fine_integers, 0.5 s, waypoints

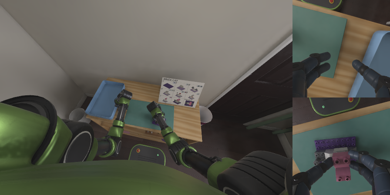R 425 -37 104, 0 2 -100, 15 99 2, 26, tips 0 -21 144, 12 22 146, -12 22 146. L 450 309 177, 1 0 -100, -14 99 0, 42, tips 0 30 145, 12 -29 146, -12 -28 146. Base. Camera 100 14 1016, 51 10 -85, 19 -98 0
42547,-3691,10391,-2303,-31305,-340,2566,0,-2099,14425,1152,2176,14633,-1151,2177,14635,44981,30942,17667,-2279,31282,-7,4154,0,2998,14532,1152,-2884,14643,-1151,-2846,14636,0,0,0

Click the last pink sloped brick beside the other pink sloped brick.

42583,-3703,9388,-2361,-31232,-348,1068,0,-197,13718,1151,477,14036,-1152,477,14039,44953,30940,17677,-2279,31283,-9,4183,0,2969,14511,1152,-2897,14639,-1151,-2806,14629,14,-1,0
